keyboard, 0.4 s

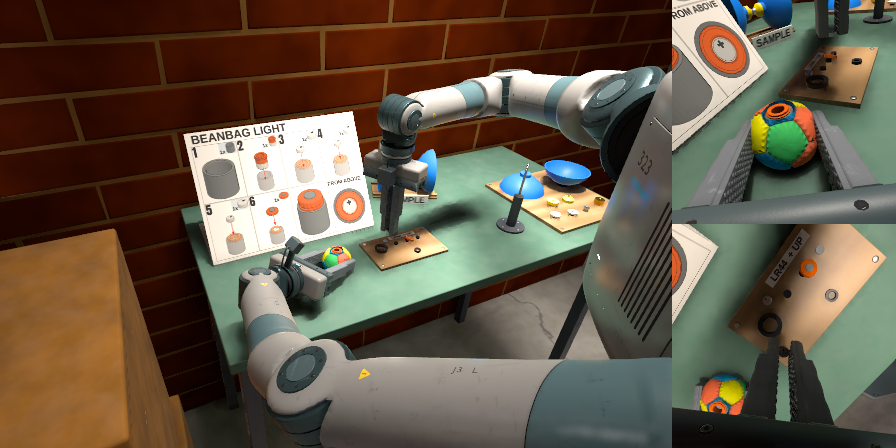R 133 529 806, 1 100 -1, 80 -1 -59, 11. L 17 596 766, 56 31 77, 81 0 -59, 56. Base. Camera 616, 1 55 84, 100 -2 0

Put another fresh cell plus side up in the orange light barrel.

R> a77 f1 s23 x2 L> x2
